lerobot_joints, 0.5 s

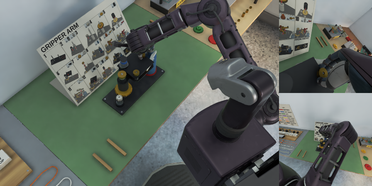R joints 117 8 -129 93 86 -78 128, 541 -48 177, 0 0 -100, 67 -74 0, 19, tips 12 23 104, 20 54 106, 5 55 105, -8 35 48, -18 35 43. Torso joints 606. Base. Camera -76 314 1022, 46 -26 -85, -49 -87 0
{"j1.pos": 117.3, "j2.pos": 8.0, "j3.pos": -129.0, "j4.pos": 93.1, "j5.pos": 86.2, "j6.pos": -77.7, "j7.pos": 127.7, "grip.pos": 24, "thumb_x.pos": 12.4, "thumb_y.pos": 22.8, "thumb_z.pos": 104.4, "index_x.pos": 20.4, "index_y.pos": 54.3, "index_z.pos": 105.6, "middle_x.pos": 4.9, "middle_y.pos": 54.6, "middle_z.pos": 105.0, "ring_x.pos": -8.3, "ring_y.pos": 34.8, "ring_z.pos": 47.7, "little_x.pos": -18.1, "little_y.pos": 34.8, "little_z.pos": 43.2, "t1.pos": 606.3, "forward.pos": 0.0, "left.pos": 0.0, "turn_left.pos": 0.0}

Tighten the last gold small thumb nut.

{"j1.pos": 117.1, "j2.pos": 22.7, "j3.pos": -126.4, "j4.pos": 106.1, "j5.pos": 67.0, "j6.pos": -58.8, "j7.pos": 97.7, "grip.pos": 34, "thumb_x.pos": 12.5, "thumb_y.pos": 18.4, "thumb_z.pos": 104.5, "index_x.pos": 20.5, "index_y.pos": 58.5, "index_z.pos": 105.7, "middle_x.pos": 4.9, "middle_y.pos": 58.7, "middle_z.pos": 105.1, "ring_x.pos": -8.3, "ring_y.pos": 34.9, "ring_z.pos": 48.7, "little_x.pos": -17.6, "little_y.pos": 34.1, "little_z.pos": 43.8, "t1.pos": 605.5, "forward.pos": 0.0, "left.pos": 0.0, "turn_left.pos": 0.0}
